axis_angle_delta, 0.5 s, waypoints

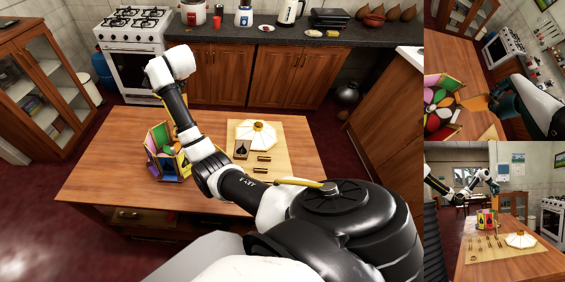R 605 -282 1099, 1 -18 -98, 100 -4 2, 0, tips 15 38 124, 24 52 125, 7 53 125, -10 42 56, -22 42 51. Base. Head -35 50. Camera 56 -48 1542, 52 -37 -77, -58 -82 0

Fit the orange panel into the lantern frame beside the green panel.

position: 2.6 1.4 0.2; rotation: -0.08 -0.05 -1.00 21.9; thumb: 0.2 1.5 -0.6; index: -0.2 -0.7 -0.3; middle: -0.2 -0.9 -0.4; ring: 0.0 0.0 0.0; little: 0.1 -0.1 0.0
base: 0.0 0.0 0.0
